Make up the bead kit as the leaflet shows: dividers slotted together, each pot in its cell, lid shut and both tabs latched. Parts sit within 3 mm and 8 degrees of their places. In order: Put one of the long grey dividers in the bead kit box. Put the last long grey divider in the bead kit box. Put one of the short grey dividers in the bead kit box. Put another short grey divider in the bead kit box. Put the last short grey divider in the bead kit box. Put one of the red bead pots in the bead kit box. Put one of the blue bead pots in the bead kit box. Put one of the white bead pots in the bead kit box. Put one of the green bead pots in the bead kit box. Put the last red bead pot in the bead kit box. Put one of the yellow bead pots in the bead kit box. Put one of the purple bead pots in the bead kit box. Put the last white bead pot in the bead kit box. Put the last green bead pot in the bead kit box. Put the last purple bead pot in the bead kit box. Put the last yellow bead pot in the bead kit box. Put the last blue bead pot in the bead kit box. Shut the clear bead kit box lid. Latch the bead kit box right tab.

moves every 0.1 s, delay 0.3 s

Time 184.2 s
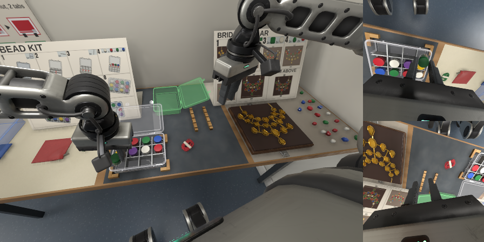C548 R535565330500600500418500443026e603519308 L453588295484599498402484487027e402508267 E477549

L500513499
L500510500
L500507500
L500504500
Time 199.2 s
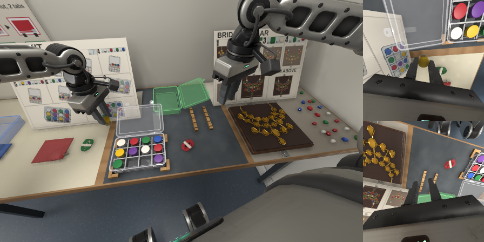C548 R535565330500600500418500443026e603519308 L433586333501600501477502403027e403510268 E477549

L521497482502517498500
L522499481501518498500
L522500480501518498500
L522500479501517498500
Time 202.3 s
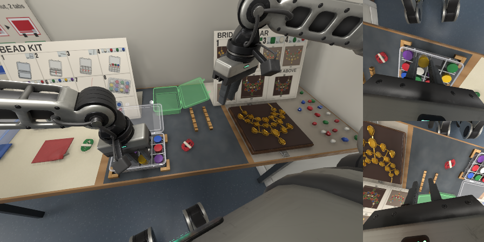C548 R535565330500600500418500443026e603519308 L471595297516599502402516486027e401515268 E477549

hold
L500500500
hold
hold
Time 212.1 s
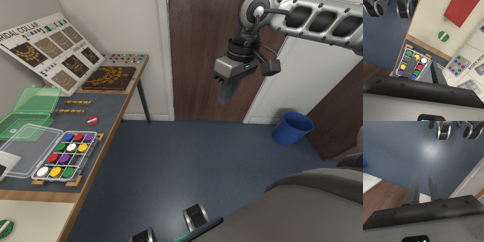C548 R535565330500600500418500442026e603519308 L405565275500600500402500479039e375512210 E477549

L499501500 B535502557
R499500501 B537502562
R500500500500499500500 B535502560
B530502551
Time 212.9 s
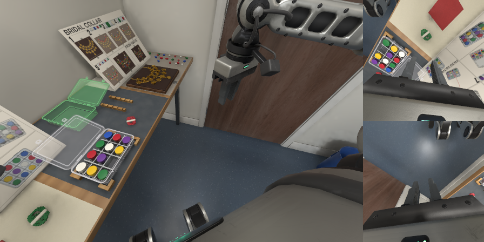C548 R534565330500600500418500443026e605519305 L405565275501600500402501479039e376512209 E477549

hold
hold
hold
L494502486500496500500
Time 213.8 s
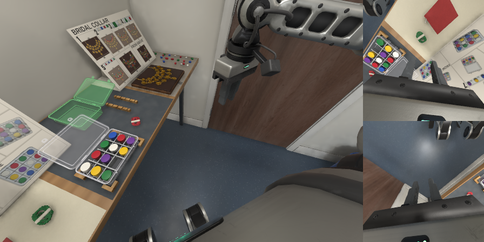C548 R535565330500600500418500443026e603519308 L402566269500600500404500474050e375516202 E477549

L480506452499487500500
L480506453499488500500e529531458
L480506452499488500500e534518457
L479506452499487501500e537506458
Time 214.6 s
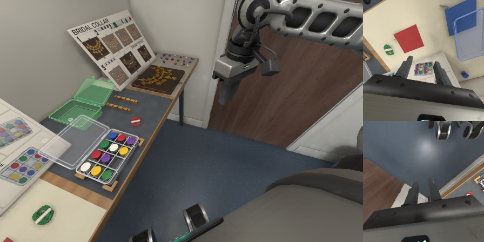C548 R535565330500600500418500443026e603519308 L385571228501600501420501440055e396542161 E477549

L472507458499487501500e525478483
L465508465500486501500
L458511480500485500500
L453512495499485500500
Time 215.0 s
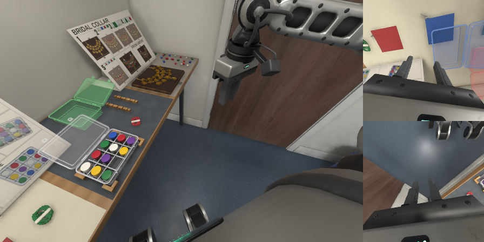C548 R535564330500600500418500443026e603519308 L376573207501600500434501425055e413534147 E477549

L452512510499487500500e466500521
L453512519500489501500e462502527
L454512523500490501500e463500530
L455512524500490501500
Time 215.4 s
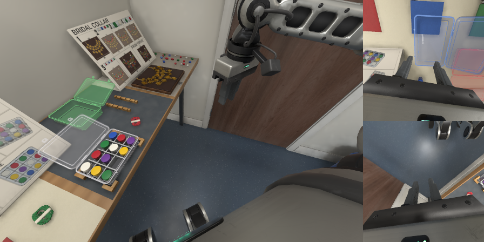C548 R535565330500600500418500443026e603519308 L358577197501600500452500412055e410530148 E477549

L456511525500491501500
L459512523500492501500
L471513517500494501500
L483513510500496501500
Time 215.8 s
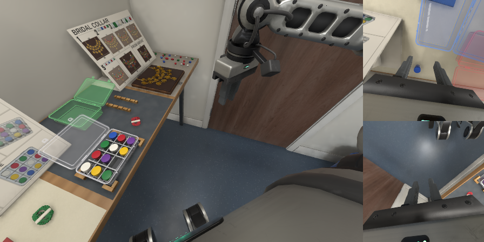C548 R535565330500600500418500443026e603519308 L338583205501600500467500406055e394530161 E477549

L492508506
L498503503
hold
hold
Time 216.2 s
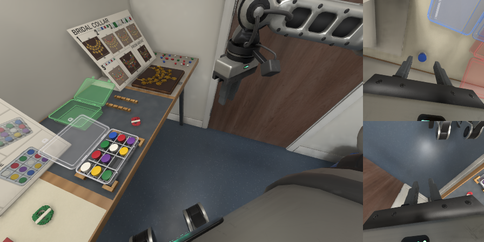C548 R535565330500600500418500443026e603519308 L324589212500600500476500403055e385528173 E477549

hold
L498508501500500500492
L497516501
L498520500
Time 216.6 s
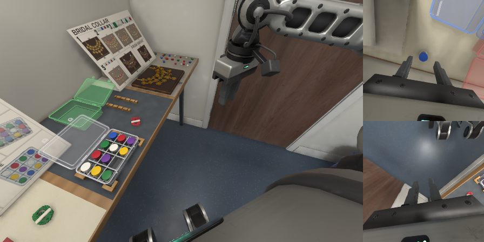C548 R535565330500600500418500443026e603519308 L324589213500600500476500403055e385528173 E477549

L499519500
L500513500
L500507500
L500503500
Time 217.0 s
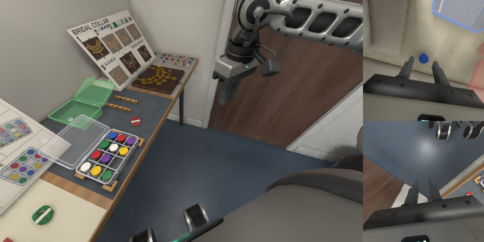C548 R535565330500600500418500443026e603519308 L323596213500600500476500403047e383528175 E477549

hold
hold
L500500500500500500475
hold
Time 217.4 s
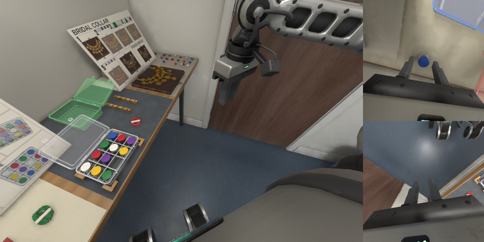C548 R535565330500600500418500443026e603519308 L323599213500600500476500403047e383528176 E477549

hold
hold
hold
hold
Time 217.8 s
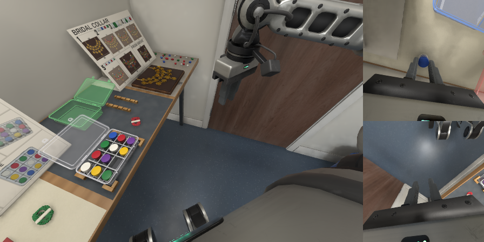C548 R535565330500600500418500443026e603519308 L323599213500600500476500403027e383528176 E477549

L500489500
L501477500
L505467497e505503492
L511464493
L525473485
L540486477499501499500
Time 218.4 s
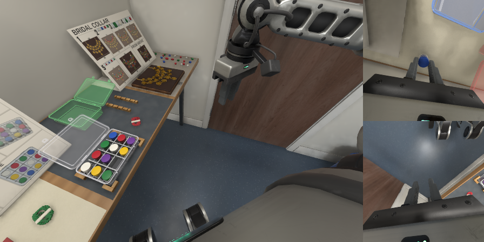C548 R535565330500600500418500443026e603519308 L323594213500600500476500403027e384528175 E477549

L548493474
L550496475e539507463
L552497480500501499500
L553498489
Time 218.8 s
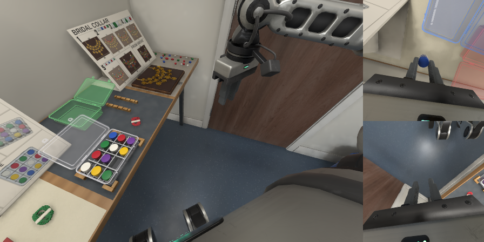C548 R535565330500600500418500443026e603519308 L334583206499600500476500403027e392530163 E477549

L551498507500501499500e526501483
L546498525e511501493
L537498538500501499500e493501504
L529499547e478498513
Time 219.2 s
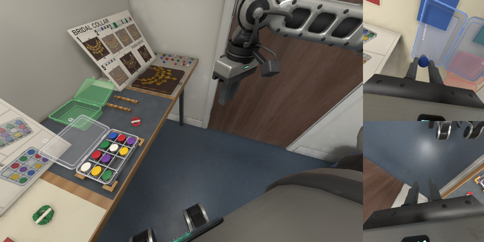C548 R535565330500600500418500443026e603519308 L356581198499600499475499403027e409532149 E477549

L526500551501502499500e469497522
L524499551e467498525
L524498550e465497531
L525499550500501499500e463496538
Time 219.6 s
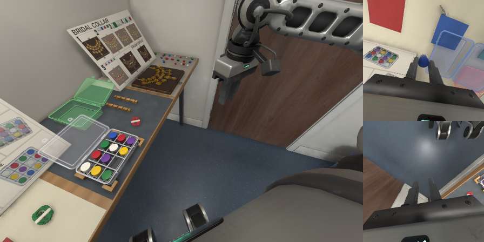C548 R535565330500600500418500443026e603519308 L373580213499600499473499404027e407531150 E477549

L528500549
L530500547501501500500
L533501545501501500500
L535502542
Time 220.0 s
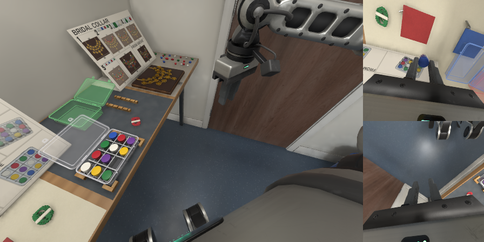C548 R535565330500600500418500443026e603519308 L385579238500600499471499404027e388529169 E477549

L538502540
L540502538501501500500
L542504536
L543504535500501499500e496495563
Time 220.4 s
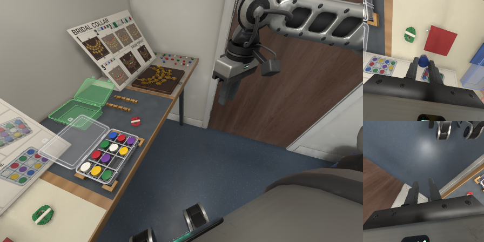C548 R535565330500600500418500443026e603519308 L398580255500600499470499405027e379527186 E477549

L544504534500501499500e502493564
L543504534501501500500
L543504534501501500500
L544504533
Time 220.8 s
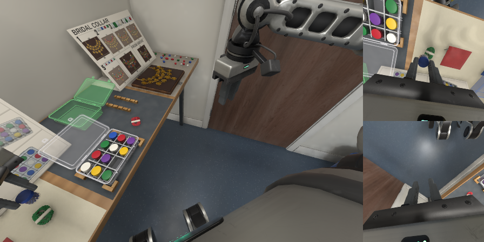C548 R535565330500600500418500443026e603519308 L419582273500600499469499405027e374525221 E477549

L544504533500501499500
L541505532
L530510523501501500500
L517513513
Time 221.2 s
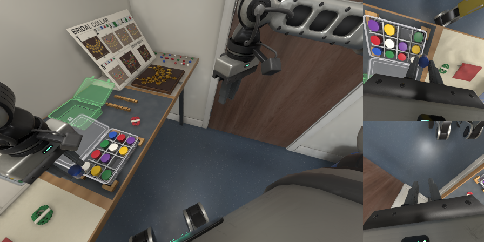C548 R535564330500600500418500443026e603519308 L438583288500600499468499405027e383524247 E477549

L507509506
hold
hold
hold
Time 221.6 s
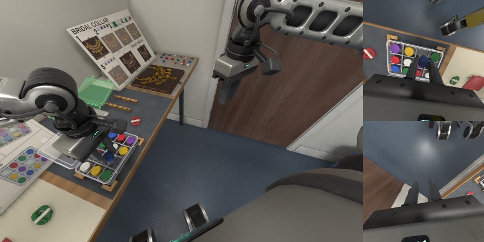C548 R535564330500600500418500443026e603519308 L449587296500600499467499406027e389526257 E477549

hold
L499507499
L499515499
L500517499
L500514500
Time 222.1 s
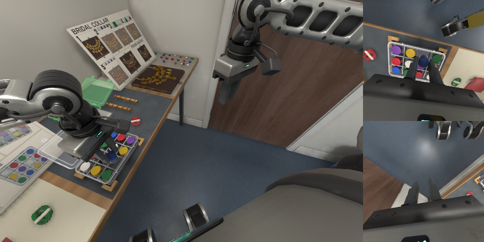C548 R535564330500600500418500443026e603519308 L450587296500600500467500406027e389527258 E477549

L500510500
L500507500
L500504500
L500502500500500500510
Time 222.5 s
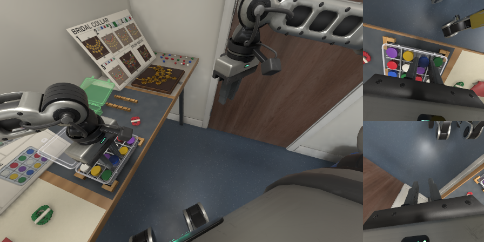C548 R535564330500600500418500443026e603519308 L450594296500600500467500406027e390530258 E477549

L500501500500500500504
hold
hold
hold
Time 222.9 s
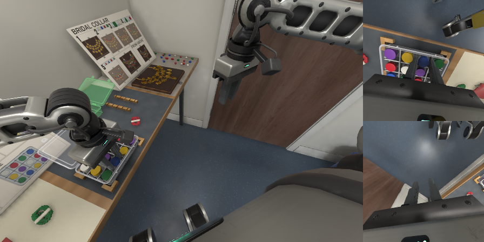C548 R535564330500600500418500443026e603519308 L450596296500600500467500406037e390531258 E477549

hold
L500489500
L498480501
L486482507500500499500
L473490515499500498470e490491487
L464493520499500498500
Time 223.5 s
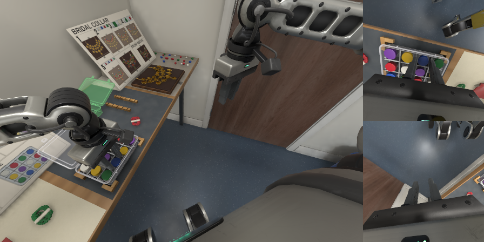C548 R535564330500600500418500443026e603519308 L450594296500600500467500406031e390531257 E477549

L460492522499500498500
L458492522499500497500
L457492522499500497500
L458491523499500498500
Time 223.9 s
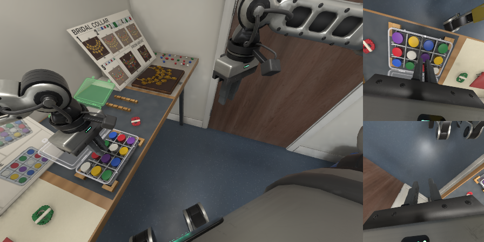C548 R535565330500600500418500443026e603519308 L440589302502600499467500406000e386527253 E477549

L458491523500500498500
L458492522500500498500
L458492522499500498500
L461493522499500498500
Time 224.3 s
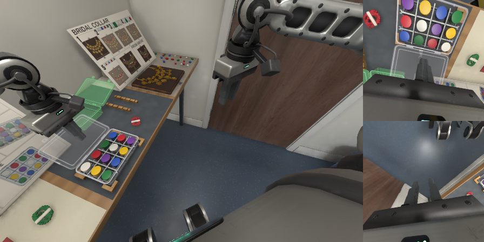C548 R535565330500600500418500443026e603519308 L421585312507600497467500406000e384527250 E477549

L466497520500500498500
L479509512
L493522504
L501525501
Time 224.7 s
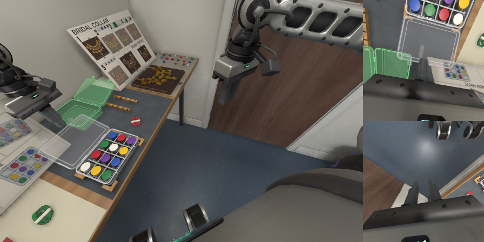C548 R535565330500600500418500443026e603519308 L403581322511599496467500406000e386526253 E477549

L503520500
L502511499
L500504499
hold
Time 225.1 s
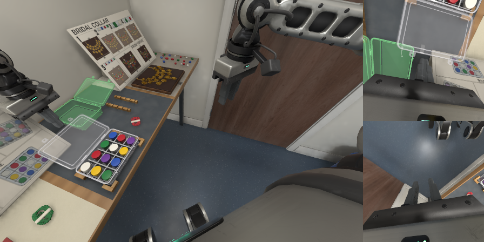C548 R535565330500600500418500443026e603519308 L398590325512599496467500406000e388531255 E477549

hold
L507491498
L514482496
L517477494
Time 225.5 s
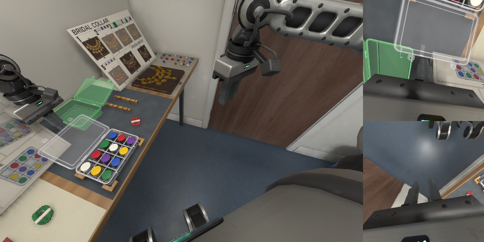C548 R535565330500600500418500443026e603519308 L398591325511599496467500406000e388531255 E477549

L520476493
L529475490
L537474488e499485497
L541479486
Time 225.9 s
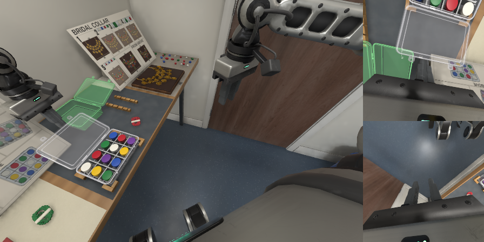C548 R535565330500600500418500443026e603519308 L403583323511599497467501406000e386527253 E477549

L542485486
L542491485
L543498485
L542508485500500501500
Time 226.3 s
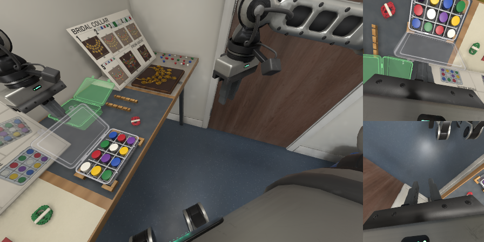C548 R535564330500600500418500443026e603519308 L416573318511599496467500406000e386522252 E477549

L539515484501500503500
L533521483502500506500
L526525483503500508500
L520529484502500506500
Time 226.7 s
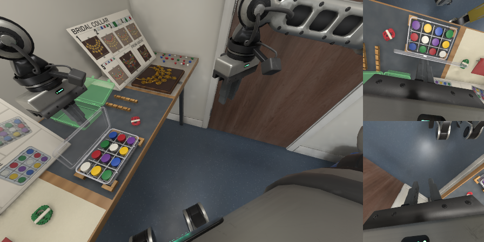C548 R535564330500600500418500443026e603519308 L435573312510599497467500406000e387521255 E477549

L514531487
L508526492
L504518496
L502513498
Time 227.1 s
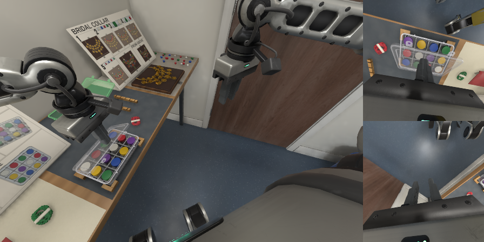C548 R535564330500600500418500443026e603519308 L447583304500600500467500406000e391524259 E477549

L501511499
L501507500
hold
hold
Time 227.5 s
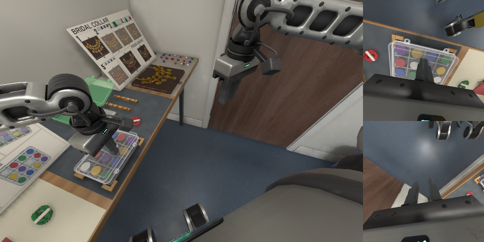C548 R535564330500600500418500443026e603519308 L449593302500600500467500406000e391528260 E477549

L502496499
L505492499500500501540
L510493497501500503540
L515497495502500505540
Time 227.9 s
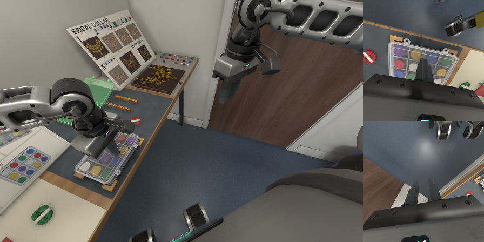C548 R535564330500600500418500443026e603519308 L450594301500600500467500406000e391529260 E477549

L517500494502500507540
L518500494502500507540
L516500495502500506513
L511501496502500505500
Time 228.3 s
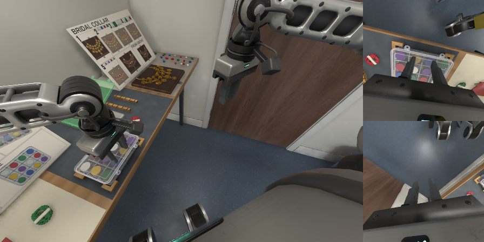C548 R535564330500600500418500443026e603519308 L455592300495600502467500406055e394527263 E477549

L506505497
L502510499
L500512500
L500511500
